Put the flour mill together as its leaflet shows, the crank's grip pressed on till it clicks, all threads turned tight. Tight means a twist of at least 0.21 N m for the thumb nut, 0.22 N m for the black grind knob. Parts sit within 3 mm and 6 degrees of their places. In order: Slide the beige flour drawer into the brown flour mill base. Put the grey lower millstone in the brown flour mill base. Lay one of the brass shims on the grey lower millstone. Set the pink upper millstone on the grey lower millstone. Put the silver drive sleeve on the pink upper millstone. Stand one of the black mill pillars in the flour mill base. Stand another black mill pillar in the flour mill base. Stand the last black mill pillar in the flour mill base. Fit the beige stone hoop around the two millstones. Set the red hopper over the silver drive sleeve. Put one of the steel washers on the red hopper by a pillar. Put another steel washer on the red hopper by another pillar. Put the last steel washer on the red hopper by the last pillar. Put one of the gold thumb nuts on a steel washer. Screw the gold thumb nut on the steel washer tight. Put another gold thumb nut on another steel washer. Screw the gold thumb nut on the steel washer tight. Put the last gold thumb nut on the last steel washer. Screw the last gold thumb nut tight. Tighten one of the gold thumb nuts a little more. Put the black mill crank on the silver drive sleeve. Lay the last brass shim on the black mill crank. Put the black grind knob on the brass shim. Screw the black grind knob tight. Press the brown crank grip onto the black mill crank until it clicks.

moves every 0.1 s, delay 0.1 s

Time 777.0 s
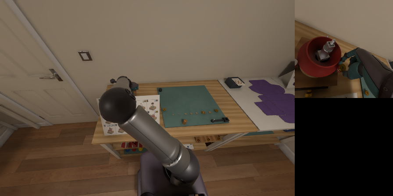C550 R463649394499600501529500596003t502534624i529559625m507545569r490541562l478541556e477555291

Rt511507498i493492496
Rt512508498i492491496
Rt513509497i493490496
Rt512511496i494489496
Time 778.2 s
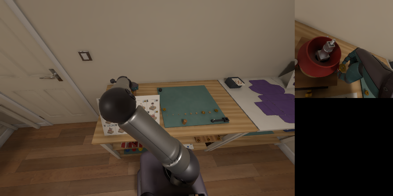C550 R463649394499600501529500596018t514524624i517569626m507545569r490541562l478541556e477555291

Rt485508499i514492499
Rt494509499i506491499
Rt503511499i498489498
Rt510513499i493487497
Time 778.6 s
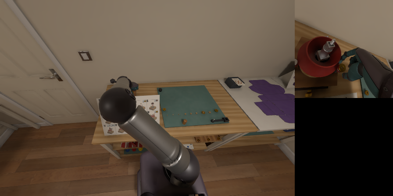C550 R463649394499600501529500596008t499530624i532562625m507545569r490541562l478541556e477555291

Rt511508500i493490497
hold
Rt511507499i494492497
Rt511508498i493492496
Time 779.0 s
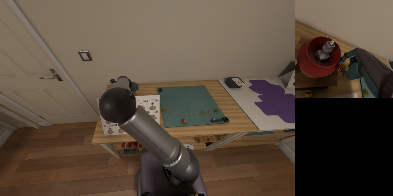C550 R463649394499600501529500596004t502533624i529559625m507545569r490541562l478541556e477555291

Rt512508497i493491496
Rt512509497i492491496
Rt512510496i493490496
Rt511512496i494489496
